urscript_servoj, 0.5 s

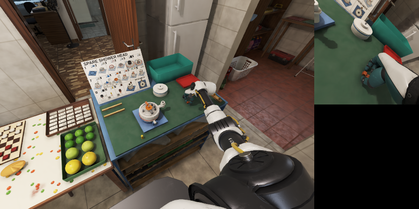R joints 29 37 54 48 -55 -27, 522 -549 27, 0 0 -100, 100 1 0, 11, tips 15 28 124, 15 66 125, 7 43 74, -10 40 66, -21 39 59. Torso joints 439. Base. Camera 62 -45 701, 59 -33 -74, -48 -87 0
servoj([0.5003, 0.6540, 0.9410, 0.8381, -0.9536, -0.4731])
rq_move(225)
set_thumb([0.015, 0.028, 0.124])
set_index([0.015, 0.066, 0.125])
set_middle([0.007, 0.043, 0.074])
set_ring([-0.010, 0.040, 0.066])
set_little([-0.021, 0.039, 0.059])
set_torso([0.439])
set_base([0.000, 0.000, 0.0000])

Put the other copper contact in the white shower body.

servoj([0.5020, 0.6555, 0.9377, 0.8397, -0.9531, -0.4762])
rq_move(244)
set_thumb([0.015, 0.033, 0.124])
set_index([0.015, 0.061, 0.125])
set_ring([-0.010, 0.040, 0.065])
